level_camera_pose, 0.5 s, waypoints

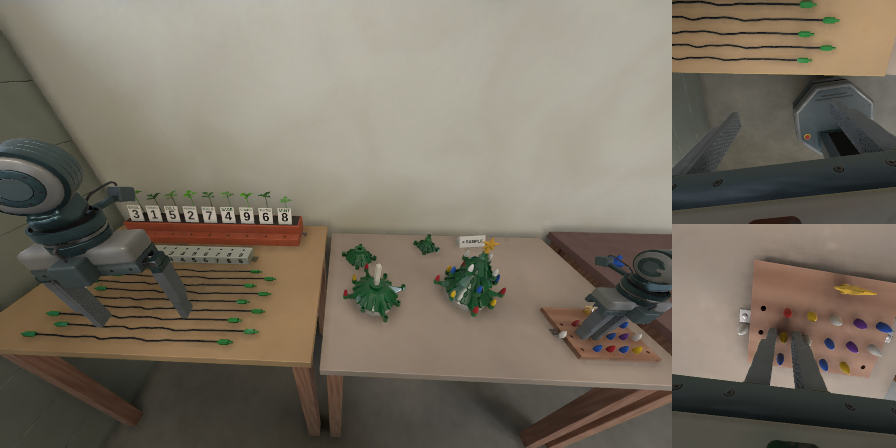R 689 598 327, 0 100 0, 100 0 -4, 22. L -343 360 235, 0 100 0, 99 0 12, 128. Base. Camera 1374, 0 58 82, 100 0 0
R672650332500600500600500496022 L414590309500600500599500512128 B500500500

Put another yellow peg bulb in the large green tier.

R672649332500600500600500496011 B500499500
